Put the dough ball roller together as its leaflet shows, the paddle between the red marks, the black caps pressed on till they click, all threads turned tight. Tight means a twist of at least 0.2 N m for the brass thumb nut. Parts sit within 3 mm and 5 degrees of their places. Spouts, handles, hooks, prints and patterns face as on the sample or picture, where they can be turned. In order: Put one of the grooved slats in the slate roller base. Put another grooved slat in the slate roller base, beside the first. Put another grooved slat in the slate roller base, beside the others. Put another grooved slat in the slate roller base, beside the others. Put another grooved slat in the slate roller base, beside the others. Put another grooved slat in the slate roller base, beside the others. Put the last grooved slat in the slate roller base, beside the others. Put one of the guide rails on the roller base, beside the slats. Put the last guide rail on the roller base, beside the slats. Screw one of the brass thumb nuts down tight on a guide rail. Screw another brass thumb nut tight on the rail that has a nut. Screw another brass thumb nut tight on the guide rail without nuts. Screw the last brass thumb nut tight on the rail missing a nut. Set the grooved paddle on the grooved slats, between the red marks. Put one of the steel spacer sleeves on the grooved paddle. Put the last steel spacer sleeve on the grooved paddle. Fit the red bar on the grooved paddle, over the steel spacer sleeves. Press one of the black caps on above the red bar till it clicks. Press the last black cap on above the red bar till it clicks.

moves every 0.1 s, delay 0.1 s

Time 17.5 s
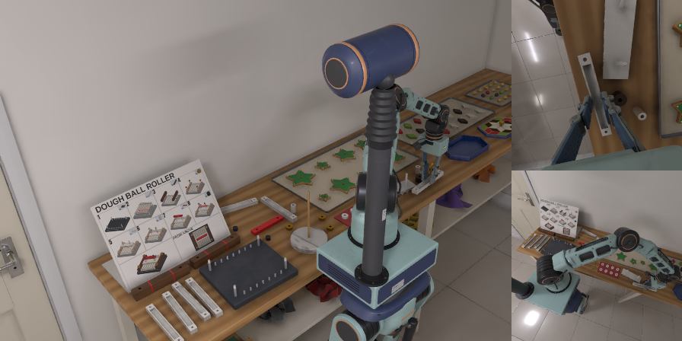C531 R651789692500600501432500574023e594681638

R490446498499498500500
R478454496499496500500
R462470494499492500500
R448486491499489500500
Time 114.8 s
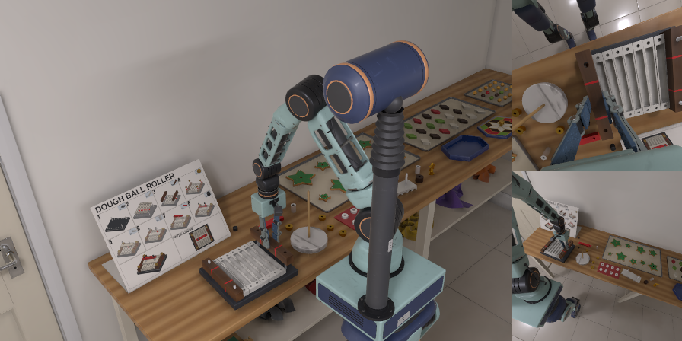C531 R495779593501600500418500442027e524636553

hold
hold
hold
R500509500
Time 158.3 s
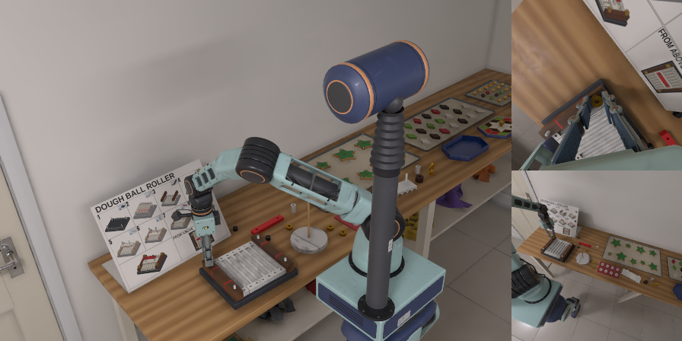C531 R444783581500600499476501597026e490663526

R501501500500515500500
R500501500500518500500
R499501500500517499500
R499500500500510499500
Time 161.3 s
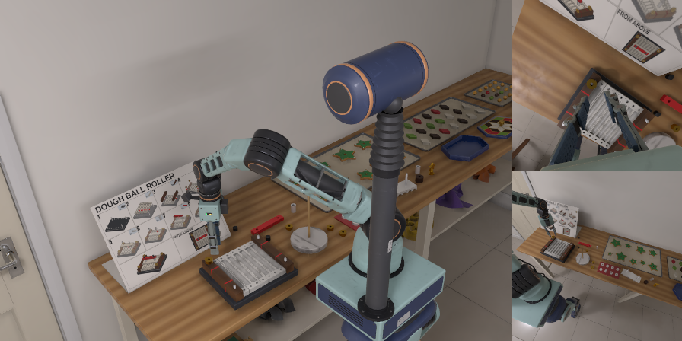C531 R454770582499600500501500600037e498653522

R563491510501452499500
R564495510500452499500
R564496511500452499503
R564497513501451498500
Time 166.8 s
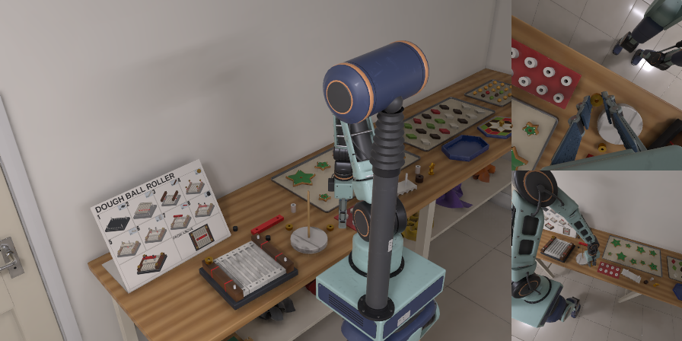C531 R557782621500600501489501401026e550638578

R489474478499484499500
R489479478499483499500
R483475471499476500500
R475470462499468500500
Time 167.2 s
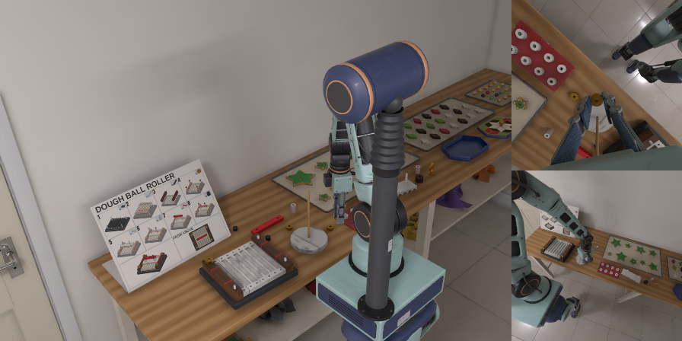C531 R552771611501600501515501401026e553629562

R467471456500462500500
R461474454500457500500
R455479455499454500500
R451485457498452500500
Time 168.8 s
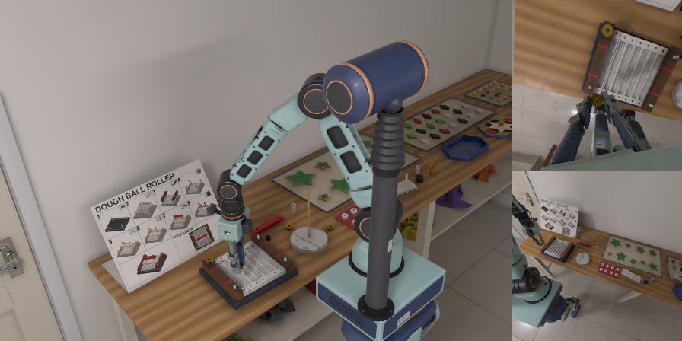C531 R469768551501600501532499595026e529631545

R492528497499495501500e481516520
R497518499e489510512
R500509500500500501500
R500503500
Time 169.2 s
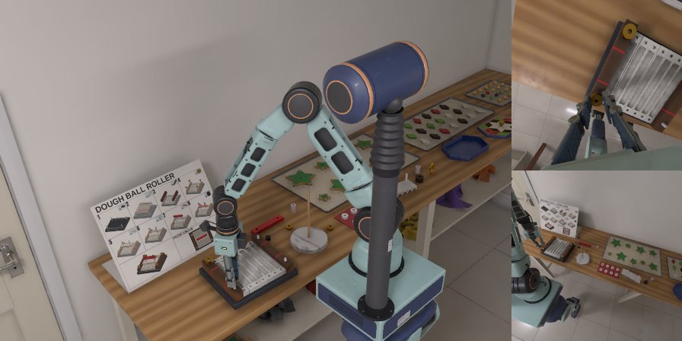C531 R466778550500600500525500597026e520638553

hold
hold
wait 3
R501502500
R501505500
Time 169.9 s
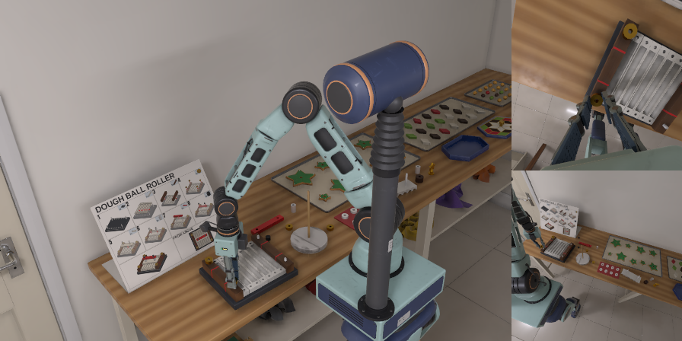C531 R466779550500600500525500597026e520639553

R501507500
R501507500
hold
hold
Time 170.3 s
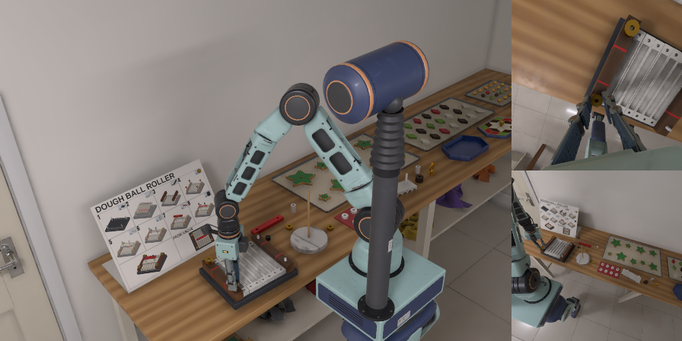C531 R466782550500600500525500597026e518640554

R500500500
hold
hold
R500502500
R500503500
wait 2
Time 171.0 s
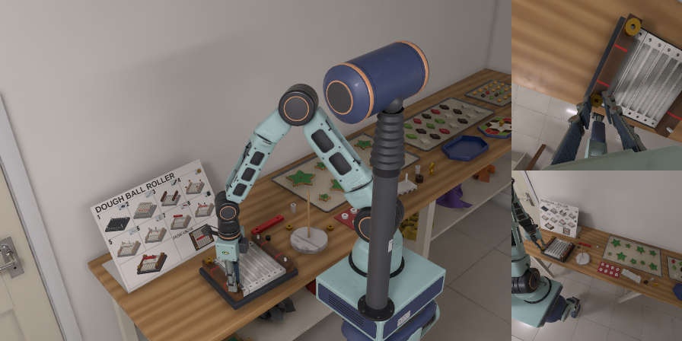C531 R467782550500600500525500597026e517640554

R499501500500514500500
R499501500500530500500
R499501500500544500500
R499501500499553500500
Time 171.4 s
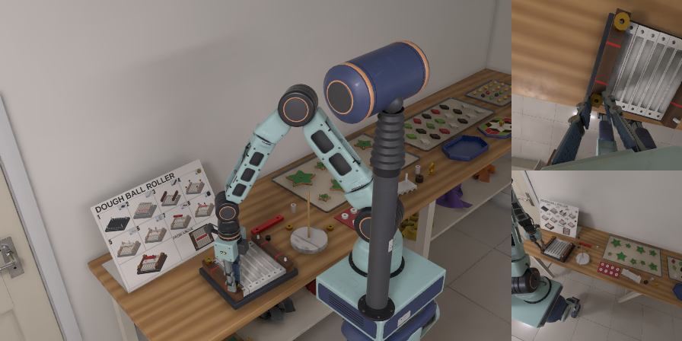C531 R466782550500600500545500589026e517640552

R499501501499558500500e495498480
R499501501500558501500
R499500501500558501500
R500500501500557500500
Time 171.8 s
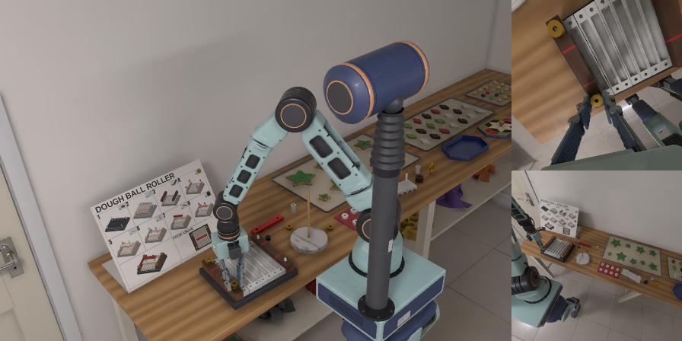C531 R466783550500600500596500528026e515639544

R500500501500557500500
R500500501500558500500
R500500501500558500500e495501480
R500500500500558500500
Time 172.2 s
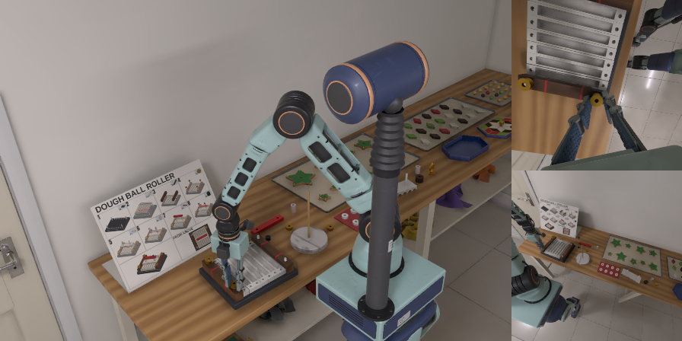C531 R466783550500600500584500445026e513639537

R500500500499557500500
R500500500499558500500
R500500500499558500500e495504479
R500500500499557500500
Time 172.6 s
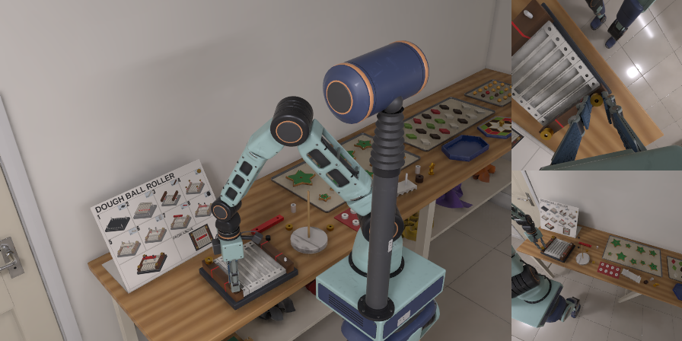C531 R466783550500600500512500401026e511640529

R500500500499557500500
R500500500499557500500
R500500499499557500500
R499500499499557500500e494508478
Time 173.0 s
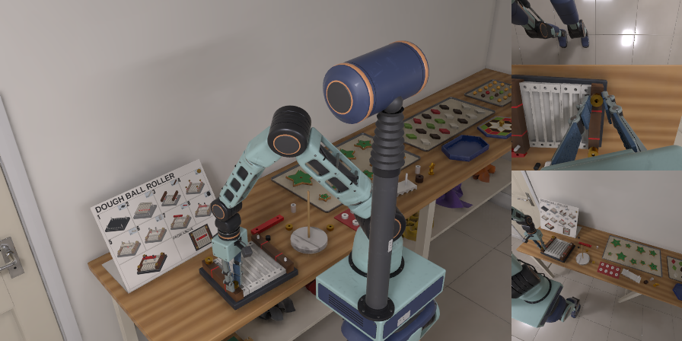C531 R466783550500600500433500426026e509642520

R499500499499558500500
R499500499499559500500
R499501499499558500500
R499501499499558500500e495512477
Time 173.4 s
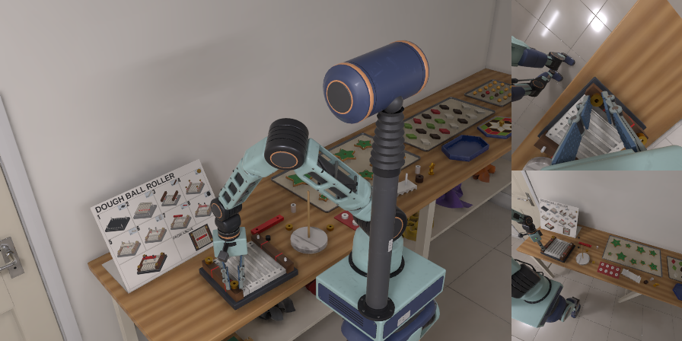C531 R467783551500600500400500503026e507646511

R499501499500558500500
R498501499500558500500
R498501499499557500500
R498501499499558500500e495516478
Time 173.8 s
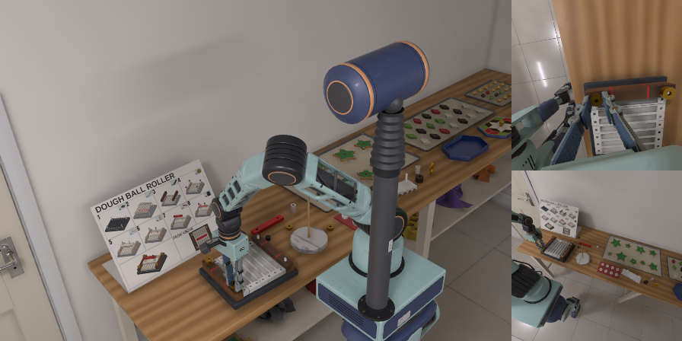C531 R467783551500600500437500578026e505651502

R498501499499558500500
R498501499499558500500
R498501500499557500500e495518481
R498501500499556499500
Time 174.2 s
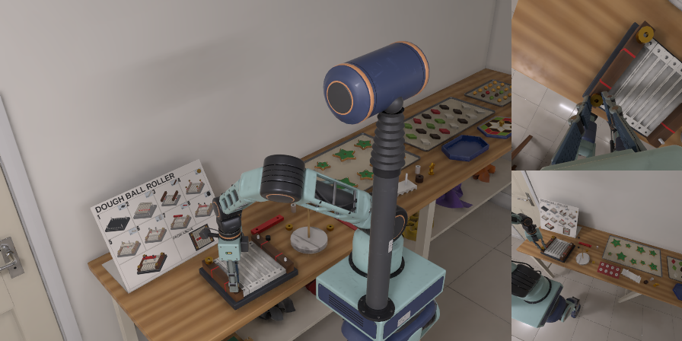C531 R467783551500600500519500598026e503657493

R498501500499548499500
R498501500499537500500
R498501500500521501500
hold
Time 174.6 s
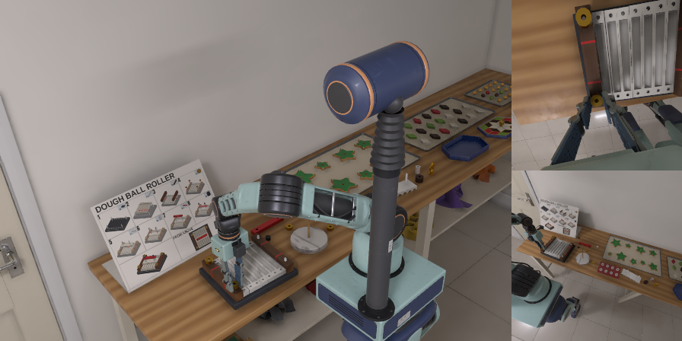C531 R467783551500600500578500562026e502664488

R498501500500501500500
hold
hold
R498501500500500501511
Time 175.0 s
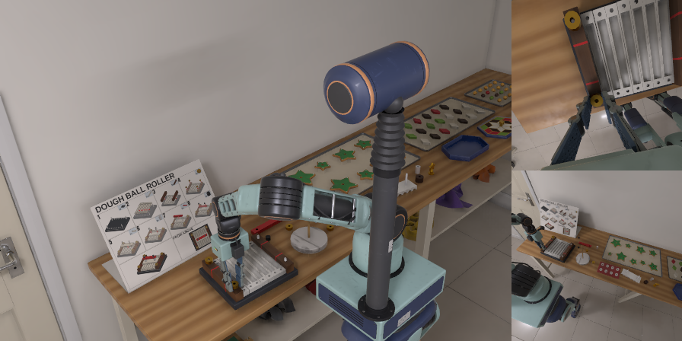C531 R467783551500600500582500557026e502664487

hold
R498501500500499500500
hold
R501500501500497500500
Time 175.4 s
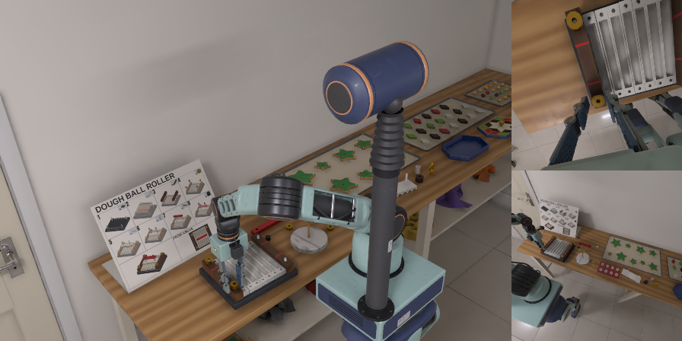C531 R466783550500600500582500557037e502664487

R501500501500486500500
R501500500501472500500e502493505
R501500500501458500500
R500500499500449500500
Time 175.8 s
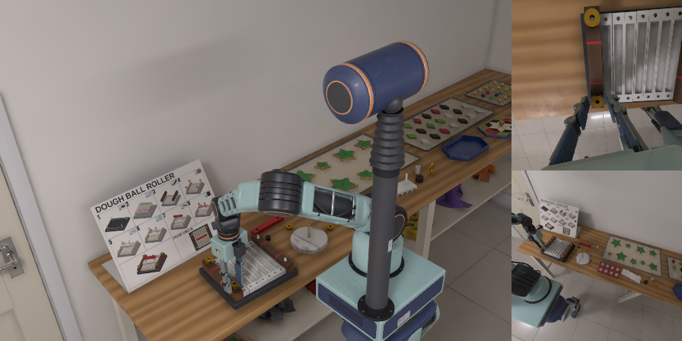C531 R466783551500600500563500578037e502662488

R500500500500445500500e503485516
R500499501501445501500
R500499500501443501500
R500500500500444500500
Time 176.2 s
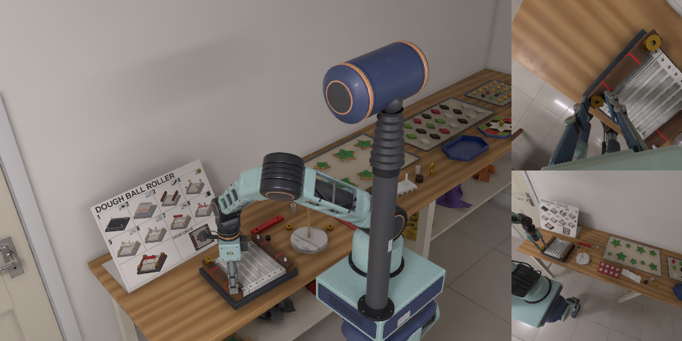C531 R466783551499600500486500599037e504656495

R500500500500444500500e504488518
R500500500501444500500
R501499500501444500500
R500499500501444500500
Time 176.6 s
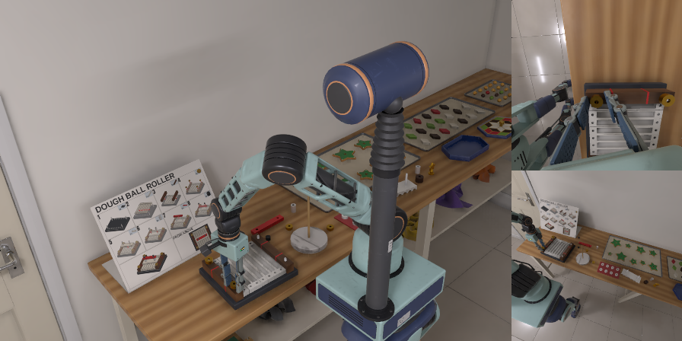C531 R466783550500600500417500556037e506650503

R500500500500444500500
R500500500500444500500
R500499501500445500500e504492518
R500499500501444500500
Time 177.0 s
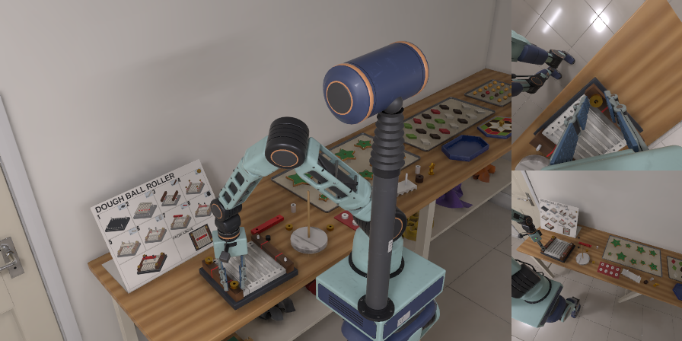C531 R466783550500600500403500476037e508645513

R500500499501443500500
R500500500500445500500
R500500501500445500500
R500500500500445500500
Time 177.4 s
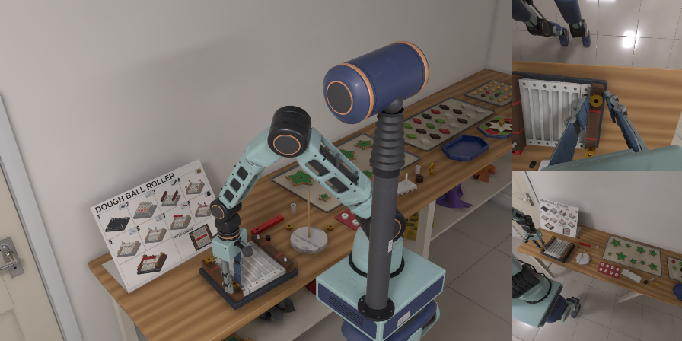C531 R466783550500600500453500412037e510642521

R501500500501444500500
R501499500501445500500e504496515
R500499500500444500500
R500500500500445500500
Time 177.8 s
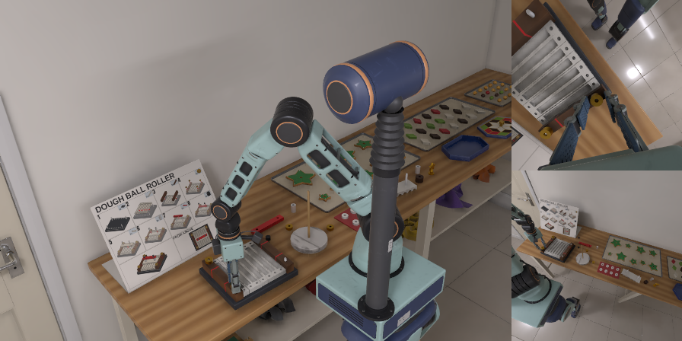C531 R466782550500600500535500406037e512640529

R500501501501445500500
R501500500501444500500
R501500499500444500500e504499515
R500500500500444500500
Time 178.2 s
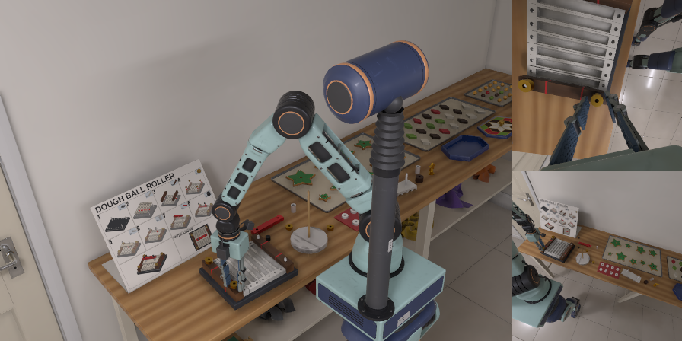C531 R466782550500600500593500463037e513639537

R500500500501444500500
R500499500501445500500
R500500500500445500500
R500500500500445499500
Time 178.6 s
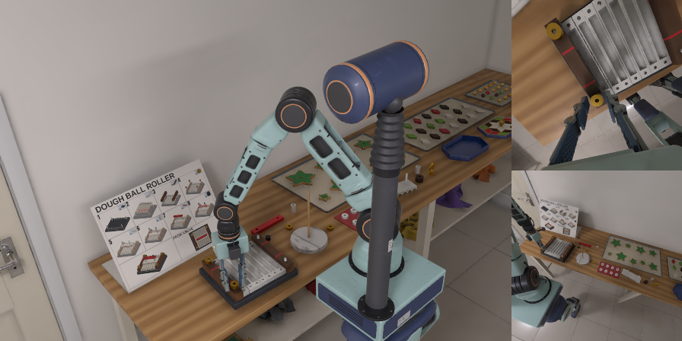C531 R466782550500600500590500544037e515639544

R501500500500444499500e504502516
R501500500500446500500
R501501500500453500500e506504523
R500500501500464500500e506506527
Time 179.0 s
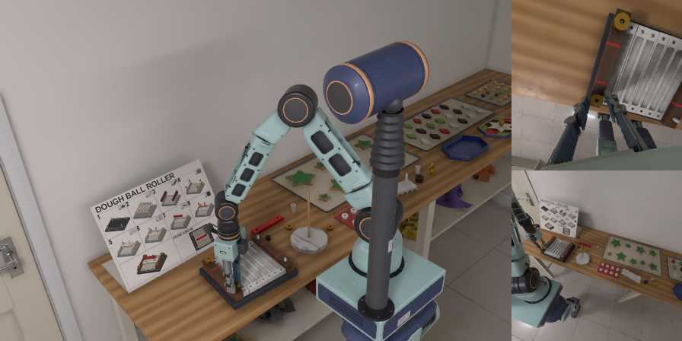C531 R466782550500600500530500596037e517640552

R500500501500481500500
R500500500500493500500
R500500499
hold
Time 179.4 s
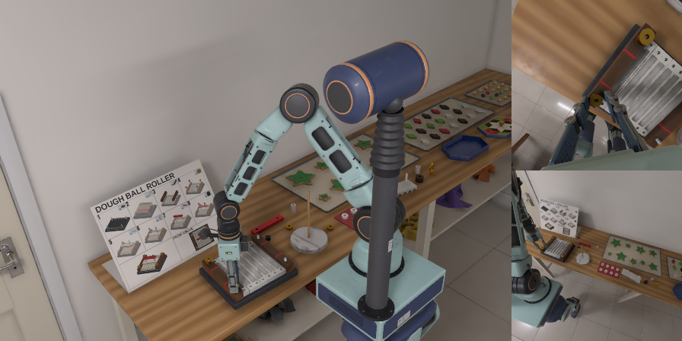C531 R466782550500600500504500600037e518642559

R500500500500501500476
hold
hold
hold
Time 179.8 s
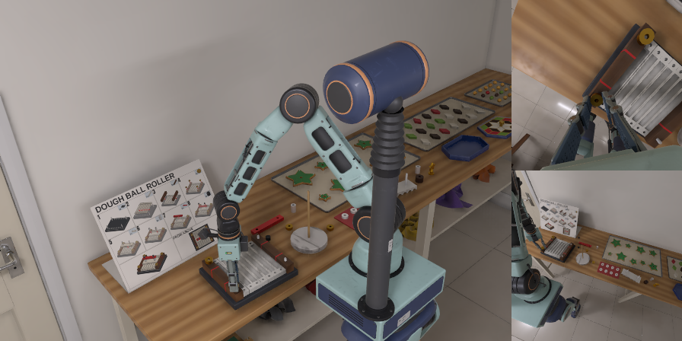C531 R466782550500600500505500600026e518642559

hold
hold
R500500500500502500500
R500500500500515500500
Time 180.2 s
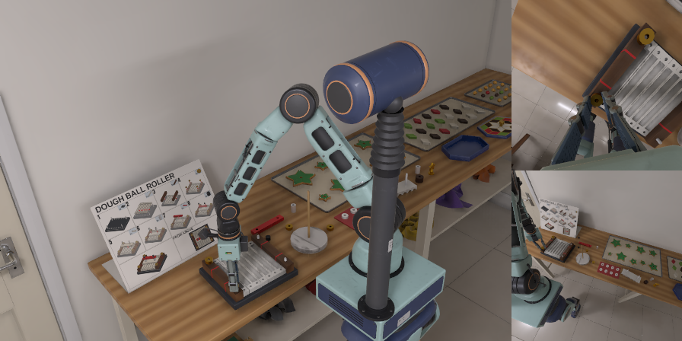C531 R466782550500600500505500600026e518642559

R500500500500530500500
R500500500500544501500
R500500500500553501500
R500500501499557500500
